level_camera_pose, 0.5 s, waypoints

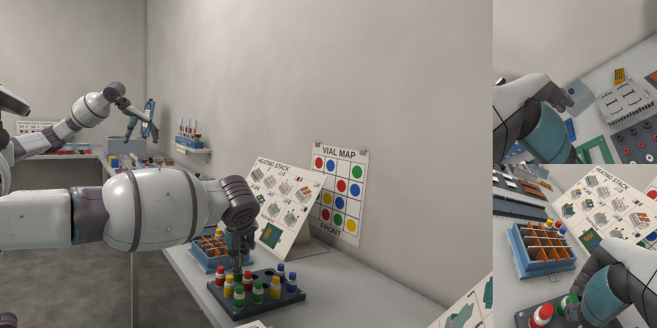R 2 389 794, 0 99 13, 30 -13 94, 3, tips 21 40 153, 24 73 155, 9 54 90. L -505 170 1591, 0 100 0, -84 0 -55, 119, tips 22 14 152, 30 -130 154, 6 -130 154. Base. Camera 458, 1 16 99, 100 -5 0
R501597448500599513530487594003t500500500i500500500m500500500 L374543648500600500416500445119t500500500i500500500m500500500 B500500500

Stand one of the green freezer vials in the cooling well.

R500587449500599513530487594000t501512497i502489497m500500492
